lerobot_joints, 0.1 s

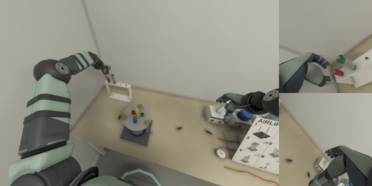R joints 168 44 31 127 52 -7 -19, 456 -247 361, 1 0 -100, 100 0 1, 81, tips 13 -10 103, 18 89 104, 3 90 105, -11 90 102. L joints 121 31 14 56 21 -24 -31, 670 441 247, -1 0 -100, -97 -24 1, 32, tips 13 -17 104, 20 -62 106, 5 -62 105, -8 -33 55. Torso joints 745. Base. Camera 132 23 718, 65 19 -73, 28 -96 0
{"right_j1.pos": 168.3, "right_j2.pos": 43.8, "right_j3.pos": 31.2, "right_j4.pos": 126.6, "right_j5.pos": 51.5, "right_j6.pos": -7.4, "right_j7.pos": -19.5, "right_grip.pos": 100, "right_thumb_x.pos": 12.5, "right_thumb_y.pos": -10.4, "right_thumb_z.pos": 103.3, "right_index_x.pos": 17.8, "right_index_y.pos": 89.0, "right_index_z.pos": 104.3, "right_middle_x.pos": 3.3, "right_middle_y.pos": 89.6, "right_middle_z.pos": 105.3, "right_ring_x.pos": -10.5, "right_ring_y.pos": 89.9, "right_ring_z.pos": 102.2, "left_j1.pos": 121.0, "left_j2.pos": 30.9, "left_j3.pos": 14.3, "left_j4.pos": 55.7, "left_j5.pos": 21.0, "left_j6.pos": -23.7, "left_j7.pos": -30.7, "left_grip.pos": 39, "left_thumb_x.pos": 12.6, "left_thumb_y.pos": -17.4, "left_thumb_z.pos": 104.5, "left_index_x.pos": 19.6, "left_index_y.pos": -61.5, "left_index_z.pos": 105.7, "left_middle_x.pos": 5.3, "left_middle_y.pos": -61.8, "left_middle_z.pos": 105.5, "left_ring_x.pos": -8.3, "left_ring_y.pos": -33.5, "left_ring_z.pos": 55.2, "t1.pos": 744.7, "forward.pos": 0.0, "left.pos": 0.0, "turn_left.pos": 0.0}

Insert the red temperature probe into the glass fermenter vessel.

{"right_j1.pos": 168.2, "right_j2.pos": 43.7, "right_j3.pos": 31.2, "right_j4.pos": 126.5, "right_j5.pos": 51.5, "right_j6.pos": -7.4, "right_j7.pos": -19.5, "right_grip.pos": 100, "right_thumb_x.pos": 12.5, "right_thumb_y.pos": -10.3, "right_thumb_z.pos": 103.3, "right_index_x.pos": 17.8, "right_index_y.pos": 89.0, "right_index_z.pos": 104.3, "right_middle_x.pos": 3.3, "right_middle_y.pos": 89.6, "right_middle_z.pos": 105.3, "right_ring_x.pos": -10.6, "right_ring_y.pos": 89.9, "right_ring_z.pos": 102.2, "left_j1.pos": 120.6, "left_j2.pos": 30.9, "left_j3.pos": 14.5, "left_j4.pos": 55.8, "left_j5.pos": 20.7, "left_j6.pos": -23.1, "left_j7.pos": -30.5, "left_grip.pos": 40, "left_thumb_x.pos": 12.4, "left_thumb_y.pos": -17.4, "left_thumb_z.pos": 104.5, "left_index_x.pos": 19.6, "left_index_y.pos": -61.6, "left_index_z.pos": 105.7, "left_middle_x.pos": 5.2, "left_middle_y.pos": -61.9, "left_middle_z.pos": 105.5, "left_ring_x.pos": -8.5, "left_ring_y.pos": -33.6, "left_ring_z.pos": 55.1, "t1.pos": 744.7, "forward.pos": 0.2, "left.pos": 0.0, "turn_left.pos": 0.0}
